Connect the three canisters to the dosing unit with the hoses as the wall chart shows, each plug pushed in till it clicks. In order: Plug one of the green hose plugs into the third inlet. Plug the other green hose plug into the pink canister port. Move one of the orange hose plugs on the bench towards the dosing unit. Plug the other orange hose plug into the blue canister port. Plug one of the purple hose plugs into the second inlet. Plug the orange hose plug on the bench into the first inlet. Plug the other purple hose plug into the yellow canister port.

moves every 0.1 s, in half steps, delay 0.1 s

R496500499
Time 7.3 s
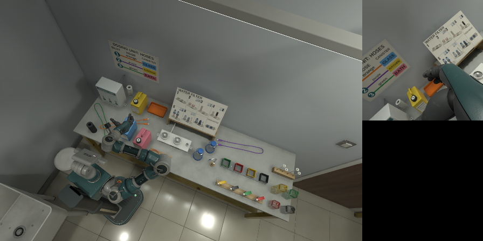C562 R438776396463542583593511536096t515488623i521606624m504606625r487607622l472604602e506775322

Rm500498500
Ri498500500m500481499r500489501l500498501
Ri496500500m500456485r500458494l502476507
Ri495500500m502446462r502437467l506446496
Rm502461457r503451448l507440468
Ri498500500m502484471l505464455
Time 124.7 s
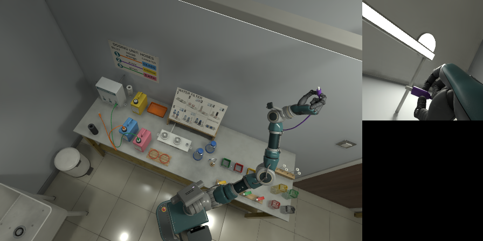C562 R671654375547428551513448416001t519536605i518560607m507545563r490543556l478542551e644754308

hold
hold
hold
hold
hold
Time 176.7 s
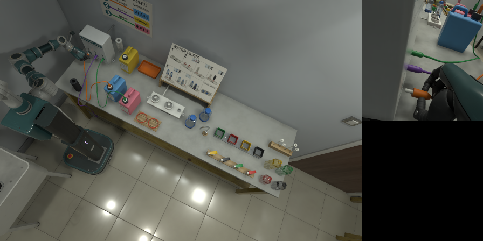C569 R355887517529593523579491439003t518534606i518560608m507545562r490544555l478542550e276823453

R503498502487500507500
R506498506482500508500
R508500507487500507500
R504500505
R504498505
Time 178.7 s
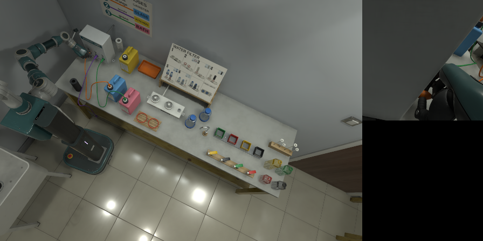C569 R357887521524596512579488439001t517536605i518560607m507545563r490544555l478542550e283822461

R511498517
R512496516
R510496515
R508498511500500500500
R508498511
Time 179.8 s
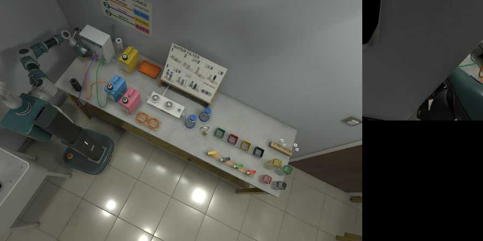C569 R357887523525596512578488438001t514537604i518560608m507545563r490544555l478542550e285822462

R503498499
hold
Rt506520487
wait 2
R502498497
R499496493
hold
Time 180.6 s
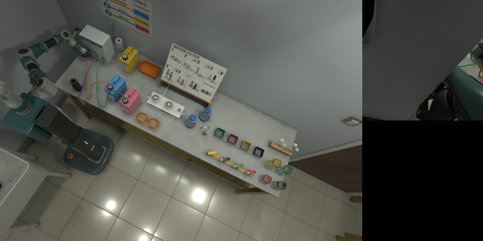C569 R357887522524596512578488439001t515536605i518560608m507545563r490544555l478542550e284822462

R499498493
R500498496
Rt503517491i503483490
Rt501506497i501494497
Rt500499500i499500500
Rt500499500i499501500
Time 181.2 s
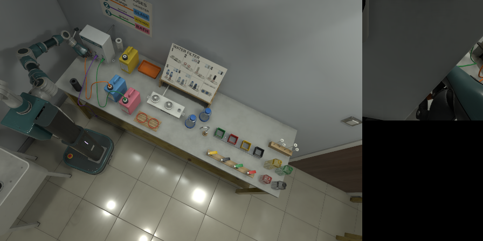C569 R357887522524596511578488439003t515535605i518561608m507545563r490544555l478542550e284822462

Rt500498500i500501499
Rt500498499i500501499
Rt500494500i500505499m500499502r500499501l500499501
Rt501493502i499506500m500499505r500496503l501497503
R501498498t502495501m500500506r500499505l500498504
Rt502498501i500501500m500500506r500499504l501499506
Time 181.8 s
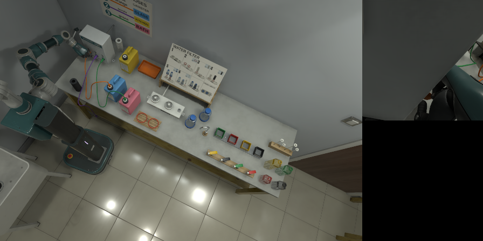C569 R357887522524596511578488438013t515528606i517567608m507544566r490541558l478540552e284822462

Rm500500506r500499506
Ri500499500m500499505r500499505l501499504
Rr500500504l500500502
Rr500500502l500500502
Rl500500501
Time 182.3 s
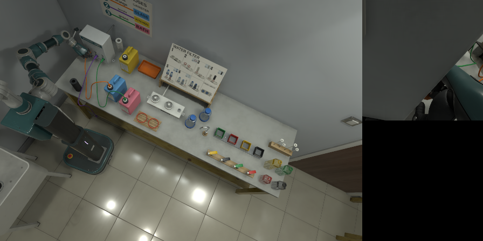C569 R357887522524596511578488438013t517527606i517567608m507543574r490540565l479539559e284822462

R500496496t500497500i500503500
R496486491t499492501i499507500
R490472485
R481452476t499496500
R475436468t500499499
R463420459498496492500
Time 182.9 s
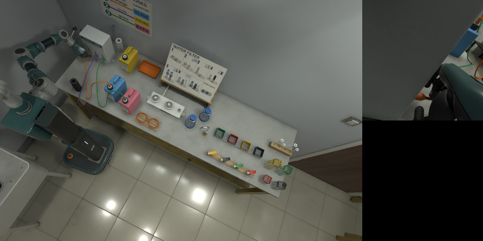C569 R355882520524596512578488438024t516519607i516574608m507543574r490540566l479539560e280818459

R452412450496492482500
R438416443494488474500
R431430439488486468500
R429452442481484464500
R433474447476484461500
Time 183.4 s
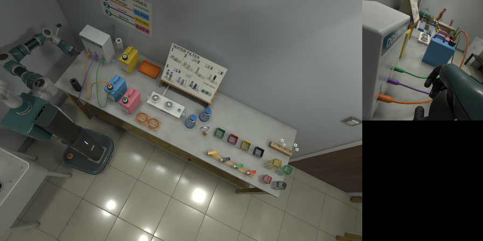C569 R342862507539592510579472446024t516519606i516574608m507543574r490540566l479539560e264813442

R442494456469484460500
R450508463466486463500e492540457
R461516471465488469500e496516479
R471518477468492475500e497496496
R481516485473494483500e501492507
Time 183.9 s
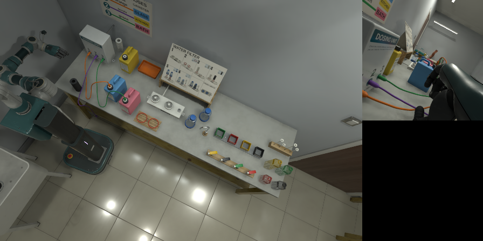C569 R327860496567574493570434472024t516519606i516574608m507543574r490540566l479539560e259821426

R489512491483496490500e502496508
R496506495491498495500e502500508
hold
hold
R502498497
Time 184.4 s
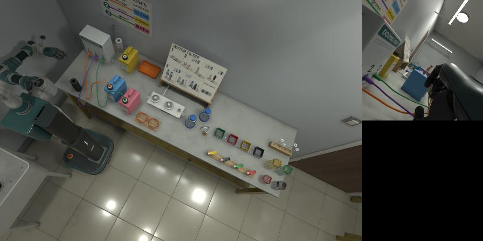C569 R325861495572568486565427481024t516519606i516574608m507543574r490540566l479539560e259820427

hold
B496502504
B489506511
B479511520
B470516528
B462520536
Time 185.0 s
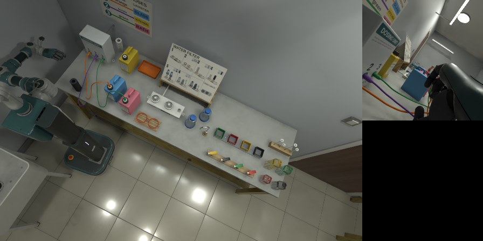C569 R324862490573568489566427484024t516519606i516574608m507543574r490540566l479539560e261820417

B456523543
B450525548
R501500498 B444527553
B440529557
B436531560
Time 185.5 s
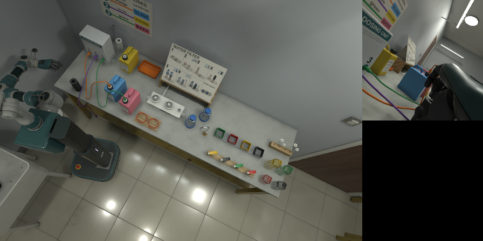C569 R322862466573568501568427495024t516519606i516574608m507543574r490540566l479539560e272820382

B435532562
B434532563
B435531562
B436530560
B439529557
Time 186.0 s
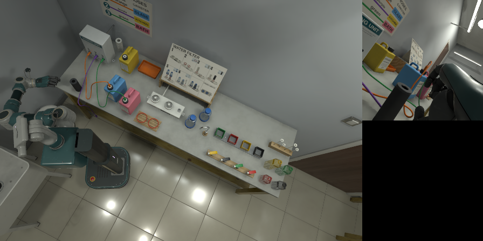C569 R325861435571568517568427510024t516519606i516574608m507543574r490540566l479539560e295820343

B444527554
B450525549
B456522543
B462519536
B470516529
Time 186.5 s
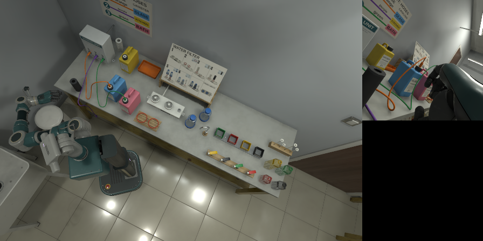C569 R333861411567568530565427522024t516519606i516574608m507543574r490540566l479539560e318821317

B479512521
B488507512
hold
hold
hold
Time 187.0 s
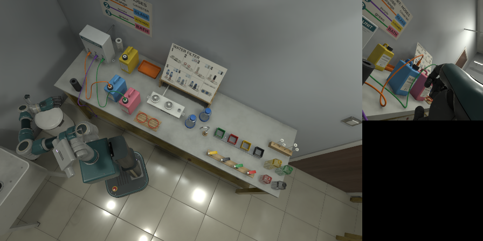C569 R336861404565568533563427525024t516519606i516574608m507543574r490540566l479539560e325821311

hold
hold
hold
hold
hold
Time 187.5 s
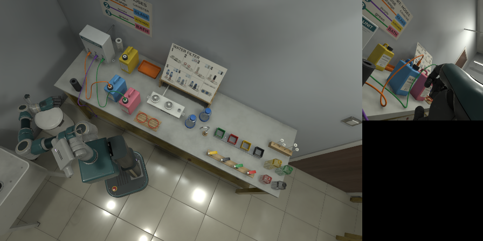C569 R336861405565568533563427525024t516519606i516574608m507543574r490540566l479539560e324820311

R503500499
R503506499e500510504
R503518499e500520504
R503530499e498532503
R503542499e498544503
R504550497e500552504
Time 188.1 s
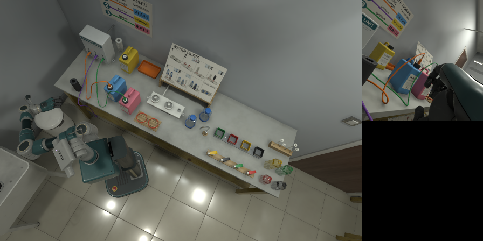C569 R336866405565568533563427525024t516519606i516574608m507543574r490540566l479539560e324826311

R504552497e502552505
R501544498e500544504
R501540498e498542503
R503542499e498546503
R503544499e501550503
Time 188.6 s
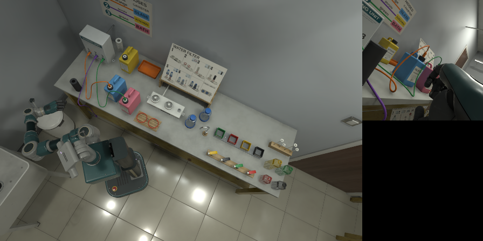C569 R336878405565568533563427525024t516519606i516574608m507543574r490540566l479539560e325836311

R503542499e500546504
R501540498e500542504
R503538499e498540503
R503538499e498542503
R503542499e498546503
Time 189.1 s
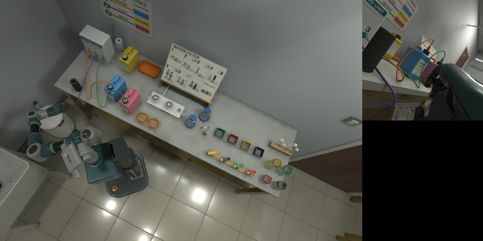C569 R336890405565568533563427525024t516519606i516574608m507543574r490540566l479539560e325849311

R503546499e500550504
R503544499e500548504
R503540499e500544504
R501536498e499540502
R501534498e499538502
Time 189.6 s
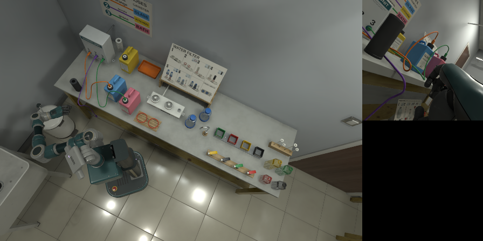C569 R336900405565568533563427525024t516519606i516574608m507543574r490540566l479539560e325859311

R503526499e498534499
R503514499
hold
hold
hold
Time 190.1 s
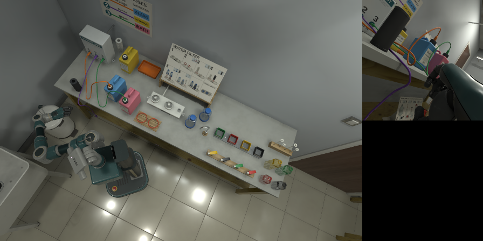C569 R336906405565568533563427525024t516519606i516574608m507543574r490540566l479539560e324865311

hold
hold
R501506494496498491500
R498516487492498482500
R494528483484496471500
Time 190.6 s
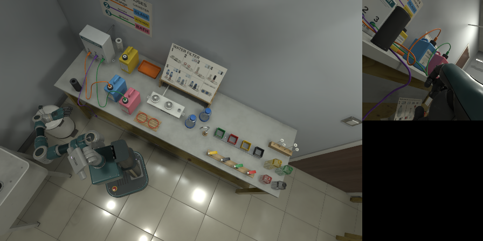C569 R336907404569565532559424528024t516519606i516574608m507543574r490540566l479539560e325867311

R495538481477496462500
R495548481469494457500
R495554484465494456500
R497558489464492457500
R498562492462490461500
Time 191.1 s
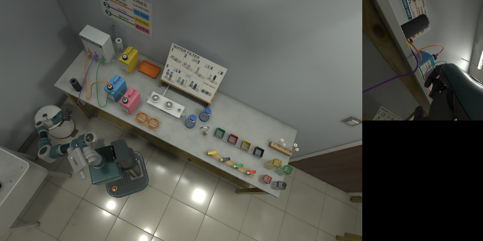C569 R334917399586545522531418549024t516519606i516574608m507543574r490540566l479539560e326874314

R498566495459490463500
R502570497458486465500
R503572499458482468500
R504574500457480470500
R505578503458476472500
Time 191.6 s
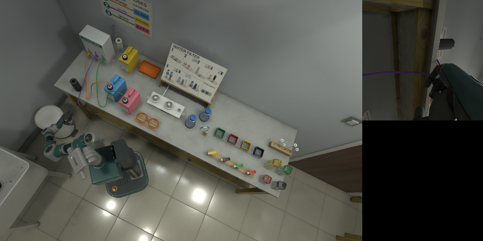C569 R334936399595522521496440580024t516519606i516574608m507543574r490540566l479539560e331886318

R506580506458472477500
R507582508461470480500
R509584512461466483500
R512590516463464489500e521526487
R513590518465462492500e520524488
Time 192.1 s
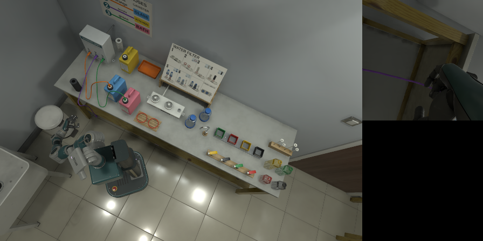C569 R336958402590516541464475590024t516519606i516574608m507543574r490540566l479539560e337894315

R514594524468460496500e520524497
R517596528469458499500e524528502
R518598530471458502500e529536509
R521598532476460507500e539548512
R521588532479464509500e542550514
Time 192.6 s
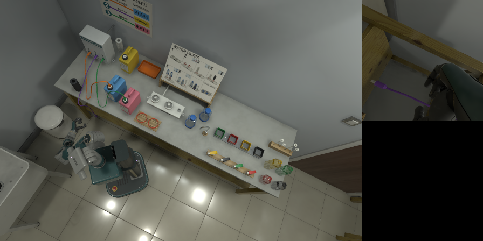C569 R338981410573527562436496577024t516519606i516574608m507543574r490540566l479539560e341900316

R520572530483468509500e545546514
R517552523486476508500
R514536517492484507500
R506518510495492504500
hold
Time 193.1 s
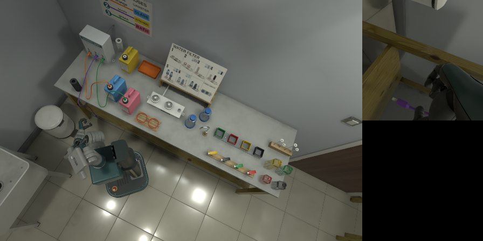C569 R342997417556539573421500561024t516519606i516574608m507543574r490540566l479539560e352911319

hold
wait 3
R499498502
hold
R500498500
hold
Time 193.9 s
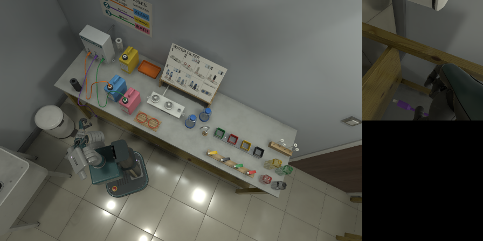C569 R341997417556539573421500561024t516519606i516574608m507543574r490540566l479539560e352911319

hold
R510510510502500501500
R522520522503500502500
R539528540505500503500
R548528550507500504500
R547522551505500503500
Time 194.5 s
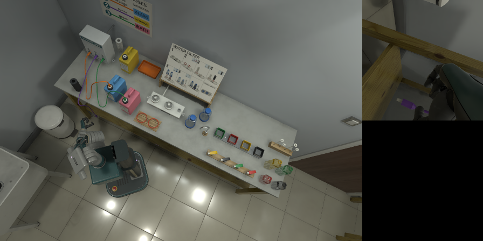C569 R347999423556538574421498561024t516519606i516574608m507543574r490540566l479539560e358917327

R539512545
R529504534
R520500522
R509498512
R504498505
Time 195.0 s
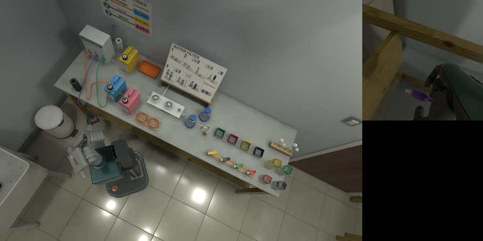C569 R354999431555537575421496561024t516519606i516574608m507543574r490540566l479539560e363920333

hold
hold
R504498505497500501500t501505500i501495500
R507498508496500503500
R508498511495500502500i500495500
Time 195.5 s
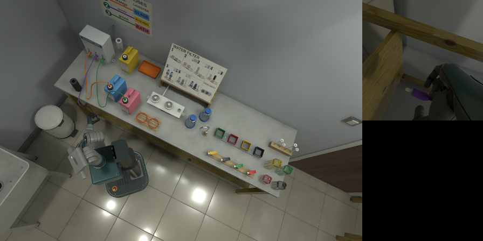C569 R355999433555538574421496561021t517522606i517571608m507543574r490540566l479539560e363920333

R507500508495500502500t500501500i500497500
R505498507t500502500
Rt500502500
Rt500501499i501497499
Rt500506498i501492497m500500498r500500498l500500498
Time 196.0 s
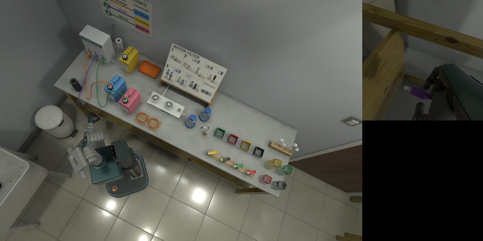C569 R356999435555541573421497561014t517526606i517567608m507543574r490540566l479539560e363920333

Rt500504500i500496500m499500500r499500500l501500500
Rm500500501r500500501l500500501
Rt501502501l500500501
Rt501503499i501495498m500500499r500500499
Rt501511495i502487494m500500497r500500497l500500497
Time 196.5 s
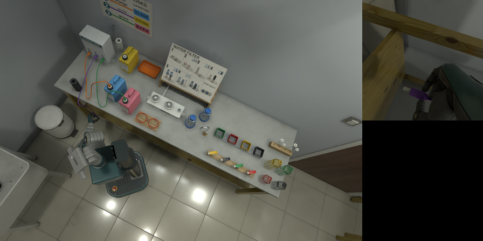C569 R356999435555541573421497561007t518531606i518563607m507543574r490540566l479539560e363920333

Rt500500501i500501501m500500501r500500501l501500500
Ri499504502r500500501l500500501
Rt500502500i500498500m500500502
Rt501512494i502487494m500500498r500501498l500500498
Rt502520488i504480488m500500497r500500497
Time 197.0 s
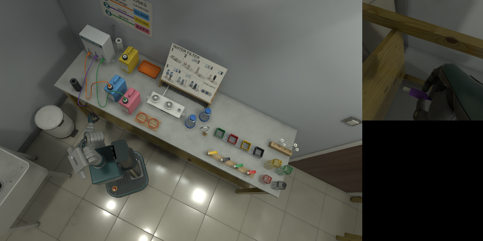C569 R356999434555541573421497561002t518534606i518559607m507543574r490540565l478539559e363920333

Rt503522486i505480486m500500497r500500497l501501497
Ri505479486m500500497r500500497l501501497
Rt503523486m500500497r500500497
Ri505478485m500500497r500500497l500500498
Rm500500497r500500497l500500498
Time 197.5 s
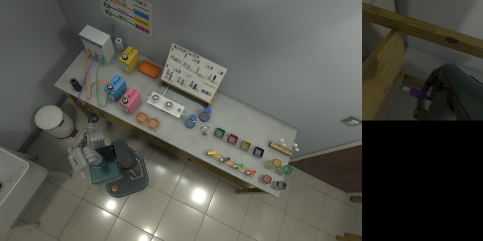C569 R356999434555541573421497561001t518535606i518559608m507543569r490540560l479540555e363920333

hold
Rt502517490i504483489m500500498l500500499
Rt500506497i501493497m500500501r500500501l500500501
Rt500499500i500501500
hold
Rt500498500i500502500
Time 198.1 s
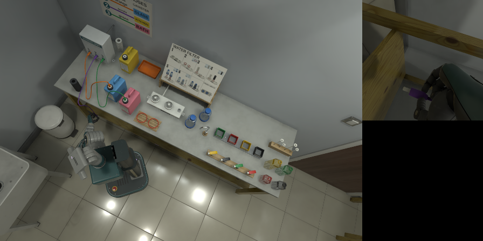C569 R356999434555541573421497561003t518533606i518560609m507543568r491540560l478540554e363920333

Rt500497500i500502500
Rt500496501i499503500
Rt500498500i499503500m500500501r500500501
Ri500502499m500500504r500500502l501499502
Rm500500505l501498503
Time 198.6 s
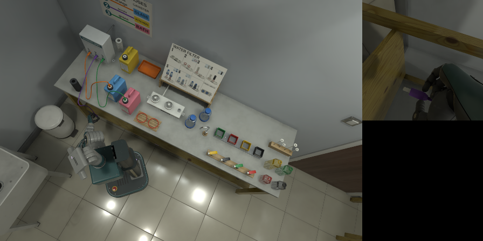C569 R356999434555541573421497561009t518530607i517564609m507543568r491540560l479540554e363920333

R500500500r500500502
R503504502m500500502r500500502l500500502
R506508506m500500502
Rr500500502l500500501
Rr500500502l500500501
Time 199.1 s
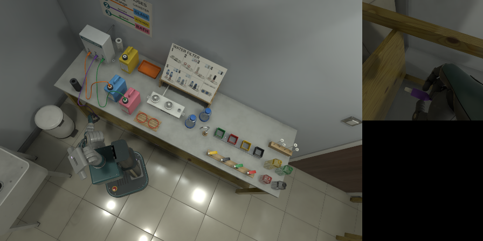C569 R357999435555541573421497561009t518530606i518565608m507543574r491540563l479539558e364921335

Rl500500501
Rt499505500i500495500r499500502l500501501
hold
Ri501495500
Rt501501498i501496498
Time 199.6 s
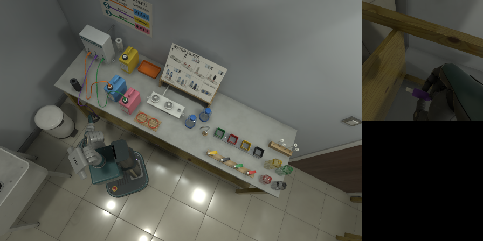C569 R357999435555541573421497561004t517533607i518561608m507543574r490540566l479539559e364921335

Rt502511494i503488493m500500498r500500498l500500498
Rt503520488i504481487m500500497r500500497
Rt503523486i504479486m500500497l501500497
Rm500500497r500500497
Rm500500497r500500497l501501498
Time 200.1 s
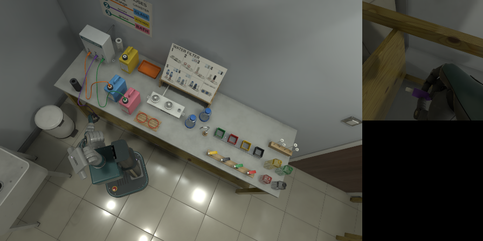C569 R357999435555541573421497561001t518535605i519559607m507543572r490540564l479539557e364921335

Rm500500497r500500497l501500498
Rm500500497r500500497l500500498
R499490497
R496476491m500500497r500501497l500500498
R489454483500502500500
